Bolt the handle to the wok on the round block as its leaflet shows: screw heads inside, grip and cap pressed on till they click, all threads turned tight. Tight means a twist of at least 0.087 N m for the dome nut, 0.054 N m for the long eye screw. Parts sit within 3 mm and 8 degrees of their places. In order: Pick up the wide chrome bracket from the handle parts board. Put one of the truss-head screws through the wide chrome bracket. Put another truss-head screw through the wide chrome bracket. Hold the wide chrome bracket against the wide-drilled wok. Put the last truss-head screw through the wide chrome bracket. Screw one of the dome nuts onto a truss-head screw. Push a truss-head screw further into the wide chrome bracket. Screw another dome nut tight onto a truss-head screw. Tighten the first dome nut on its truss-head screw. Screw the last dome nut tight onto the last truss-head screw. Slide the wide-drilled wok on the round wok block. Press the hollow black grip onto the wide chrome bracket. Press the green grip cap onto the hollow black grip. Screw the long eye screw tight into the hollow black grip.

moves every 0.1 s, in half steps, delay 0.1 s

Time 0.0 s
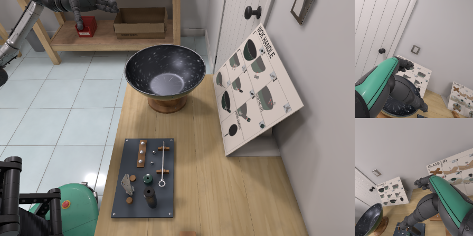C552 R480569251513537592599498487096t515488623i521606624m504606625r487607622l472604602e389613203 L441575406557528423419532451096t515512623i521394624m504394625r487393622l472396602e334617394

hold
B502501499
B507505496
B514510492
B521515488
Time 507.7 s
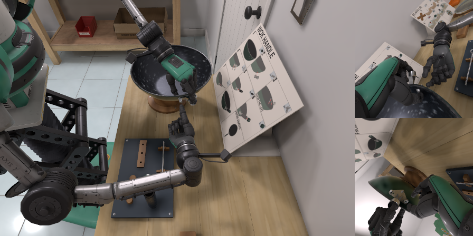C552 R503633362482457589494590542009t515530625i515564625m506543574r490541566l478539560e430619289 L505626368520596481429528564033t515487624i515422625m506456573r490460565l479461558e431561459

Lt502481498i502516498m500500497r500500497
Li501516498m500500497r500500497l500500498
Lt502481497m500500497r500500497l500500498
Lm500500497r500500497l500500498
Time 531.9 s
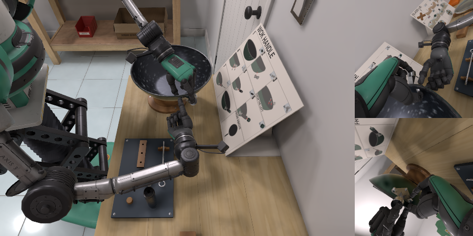C552 R502631368483457589494590542007t513531624i517562626m506544573r490540565l479540559e429620290 L505626368520596481429527565032t515486624i515424625m506455563r490457556l478458551e431560459

Rt502500500i498501499
Rt503500500
Rt502500500i498501500
hold
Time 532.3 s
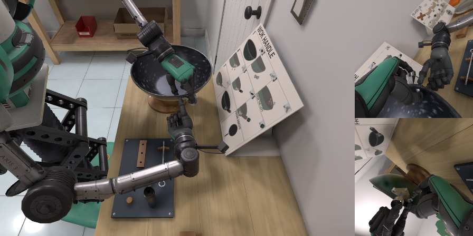C552 R502631368483457589494590542008t515531624i515563626m506544574r490540566l478539560e429620290 L505626369520596481429527565032t515486624i515424625m506455563r490457556l478458551e431560459

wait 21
R499500503
hold
hold
hold
Rt500502500i500497500
Rt500505500i501494500
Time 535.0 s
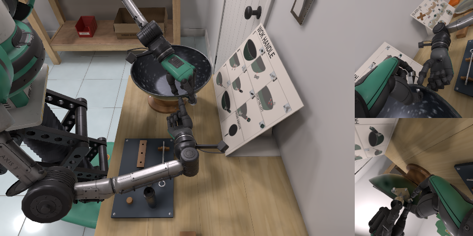C552 R502631368483457589494590542007t515531624i515563626m506544574r490540566l478539560e429620290 L505626369520596481429527565032t515486624i515424625m506455563r490457556l478458551e431560459

Rt500505500i501494500
Rt500505500i501493500
Rt501500500
Rt501505499i501494498
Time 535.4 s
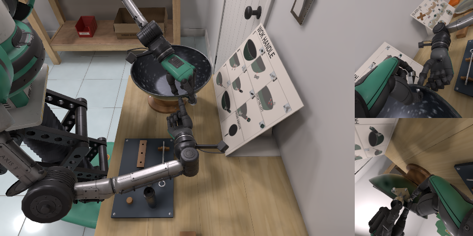C552 R502631368483457589494590542002t515535625i516558627m506544574r490540566l478539560e429620290 L505626368520596481429527565032t515486624i515424625m506455563r490457556l478458551e431560459

Rt501510496i501489495m500499497r500500498l501500498
Rt501516495i502486494m500500497r500500497
Rt502515495m500500497l501500497
Ri503485494m500500497r500500497
